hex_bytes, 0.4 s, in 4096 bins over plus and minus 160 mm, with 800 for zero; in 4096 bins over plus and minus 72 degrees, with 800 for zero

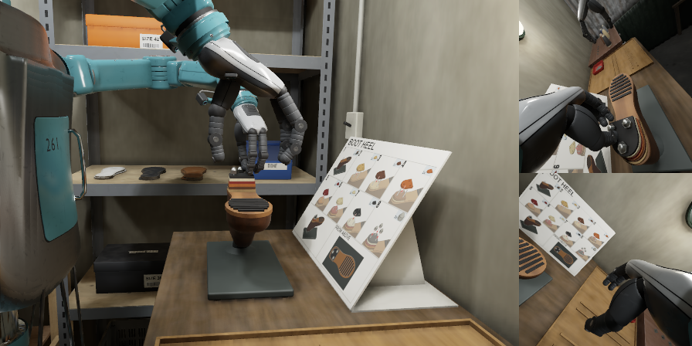R -8 47 484, 0 100 0, 99 0 14, 69, tips 15 5 124, 21 89 126, 4 89 125. L -19 110 818, 0 100 1, -51 -1 86, 18, tips 16 -29 124, 24 -62 125, 6 -62 125. Base. Camera 314, 0 15 99, 100 -2 0

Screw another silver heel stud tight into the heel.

8008008008008008004758008008008008008008008008007FC80C7FF7FE805499CE1800800800800800800800800800800800800
